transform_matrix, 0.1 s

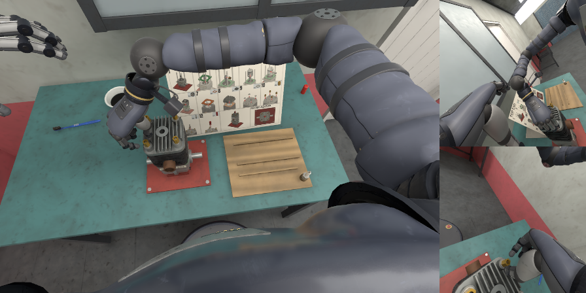R 405 112 260, 1 0 -100, -37 93 0, 10, tips 13 26 125, 16 58 124, 7 43 74, -10 40 66, -21 39 59. L 420 203 481, 11 -41 -90, -23 87 -43, 96, tips 15 23 117, 21 -116 117, 4 -117 119, -12 -118 115, -28 -114 94. Base. Head -16 63. Camera 111 -15 729, 43 -13 -89, -27 -96 0
right matrix: -0.927 -0.374 0.008 0.405 -0.374 0.927 0.001 0.112 -0.008 -0.002 -1.000 0.260; gripper: 0.010; thumb: 0.013 0.026 0.125; index: 0.016 0.058 0.124; middle: 0.007 0.043 0.074; ring: -0.010 0.040 0.066; little: -0.021 0.039 0.059
left matrix: -0.966 -0.232 0.115 0.420 -0.259 0.874 -0.411 0.203 -0.005 -0.427 -0.904 0.481; gripper: 0.096; thumb: 0.015 0.023 0.117; index: 0.021 -0.116 0.117; middle: 0.004 -0.117 0.119; ring: -0.012 -0.118 0.115; little: -0.028 -0.114 0.094
base: 0.000 0.000 0.000
head: -0.277 1.102

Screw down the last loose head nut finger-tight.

right matrix: -0.928 -0.373 0.003 0.396 -0.373 0.928 0.006 0.108 -0.005 0.004 -1.000 0.260; gripper: 0.008; thumb: 0.015 0.031 0.124; index: 0.015 0.063 0.125; ring: -0.010 0.040 0.065; little: -0.021 0.040 0.059
left matrix: -0.966 -0.232 0.115 0.420 -0.259 0.875 -0.410 0.201 -0.005 -0.426 -0.905 0.481; thumb: 0.016 0.023 0.117; little: -0.029 -0.115 0.095
head: -0.278 1.102
